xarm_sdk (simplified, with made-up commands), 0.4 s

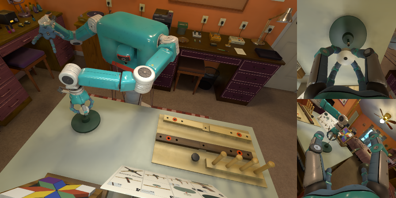R 373 -311 1114, 57 82 -7, 82 -57 -8, 126, tips 0 -73 123, 72 0 123, 0 72 123, -72 0 123. L 532 57 923, 0 1 -100, -46 -89 -1, 36, tips 0 23 123, 26 0 123, 0 -27 122, -24 0 122. Base. Camera 802 525 1510, -63 -29 -72, -49 87 8
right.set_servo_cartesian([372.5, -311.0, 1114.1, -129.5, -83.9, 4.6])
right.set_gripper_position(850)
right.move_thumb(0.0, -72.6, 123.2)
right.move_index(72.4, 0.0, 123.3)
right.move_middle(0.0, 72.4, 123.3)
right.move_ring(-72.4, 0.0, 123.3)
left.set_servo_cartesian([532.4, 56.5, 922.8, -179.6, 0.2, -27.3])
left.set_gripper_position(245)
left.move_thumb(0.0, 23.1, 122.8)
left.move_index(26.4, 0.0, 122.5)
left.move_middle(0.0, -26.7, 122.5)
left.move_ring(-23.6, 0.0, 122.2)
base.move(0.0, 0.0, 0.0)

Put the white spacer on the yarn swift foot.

right.set_servo_cartesian([372.3, -311.0, 1114.1, -129.6, -83.9, 4.7])
left.set_servo_cartesian([531.8, 47.6, 920.4, -179.6, 0.2, -27.2])
left.set_gripper_position(146)
left.move_thumb(0.0, 10.2, 116.9)
left.move_index(9.4, -1.0, 115.5)
left.move_middle(-2.0, -9.7, 115.5)
left.move_ring(-9.7, -1.0, 116.3)
